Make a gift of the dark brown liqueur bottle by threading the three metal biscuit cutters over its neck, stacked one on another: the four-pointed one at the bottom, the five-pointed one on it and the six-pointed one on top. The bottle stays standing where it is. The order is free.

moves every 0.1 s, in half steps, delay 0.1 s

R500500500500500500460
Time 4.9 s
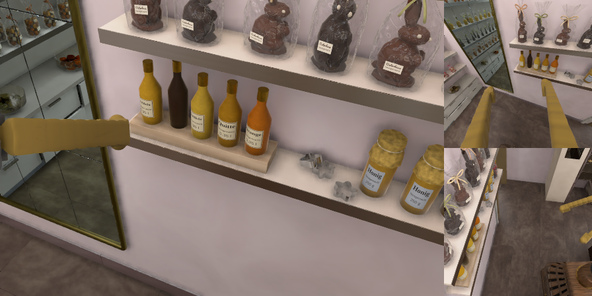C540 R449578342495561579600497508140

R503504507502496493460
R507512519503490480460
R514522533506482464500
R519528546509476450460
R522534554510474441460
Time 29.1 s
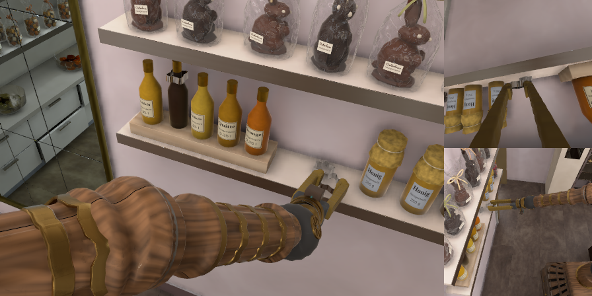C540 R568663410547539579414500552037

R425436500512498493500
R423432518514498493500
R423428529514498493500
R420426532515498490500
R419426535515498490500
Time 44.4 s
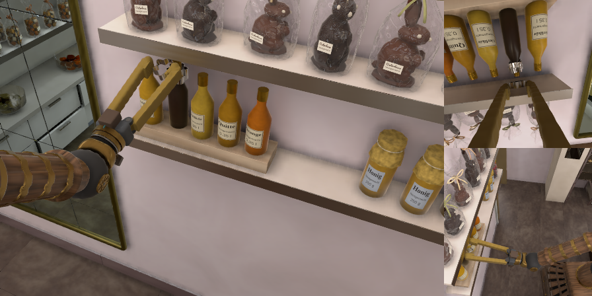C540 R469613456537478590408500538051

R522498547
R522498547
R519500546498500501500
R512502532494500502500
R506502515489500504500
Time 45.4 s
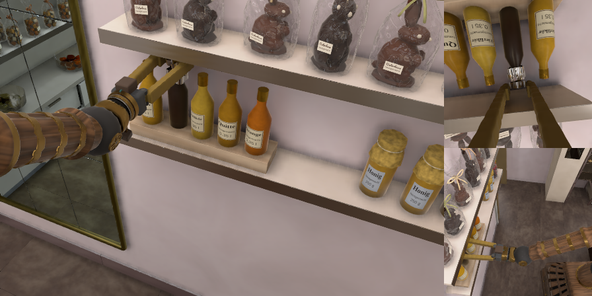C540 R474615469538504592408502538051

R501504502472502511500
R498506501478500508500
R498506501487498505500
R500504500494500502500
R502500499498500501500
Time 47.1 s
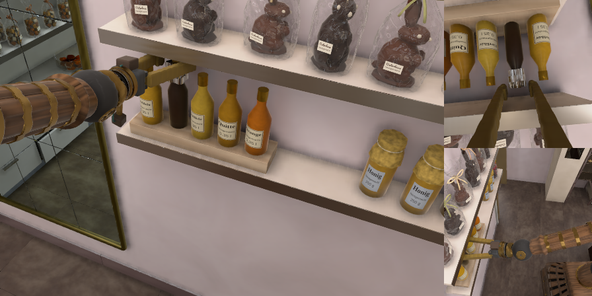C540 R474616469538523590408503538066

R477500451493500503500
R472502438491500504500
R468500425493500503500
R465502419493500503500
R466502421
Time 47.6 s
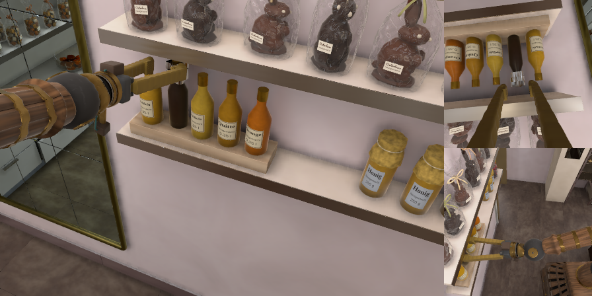C540 R467616452537529588408504538066

R471502428494500502500
R477502445
R484500463496500501500
R494504483
hold
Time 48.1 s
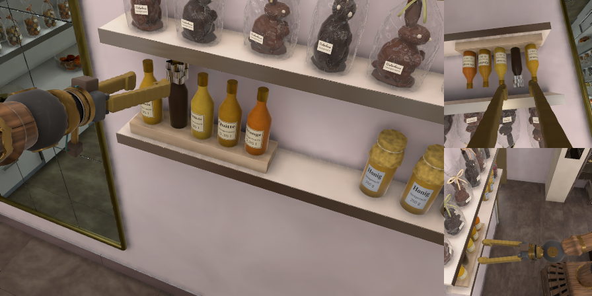C540 R461616437537532587408504538066

hold
R500498500
hold
hold
hold
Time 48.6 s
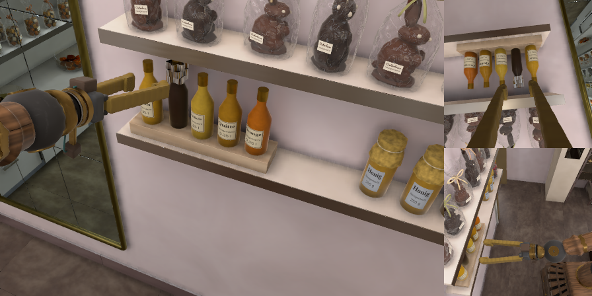C540 R461616437537532587408504538066

hold
hold
hold
hold
hold
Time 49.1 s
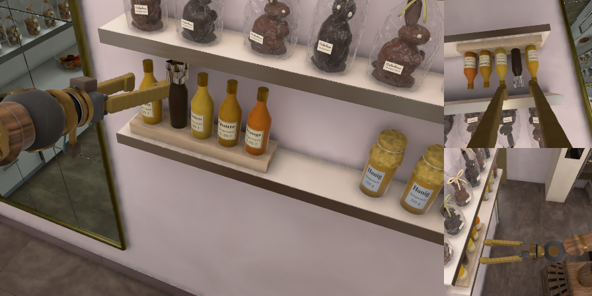C540 R461616437537532587408504538066

hold
hold
hold
hold
hold
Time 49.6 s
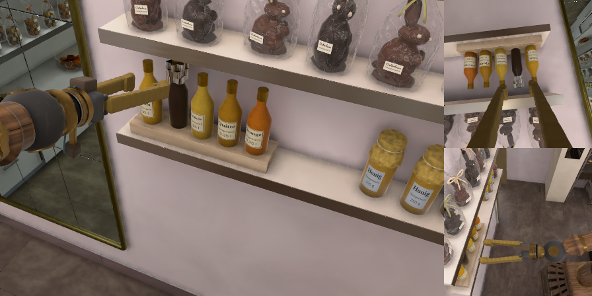C540 R461616437537532587408504538066

done
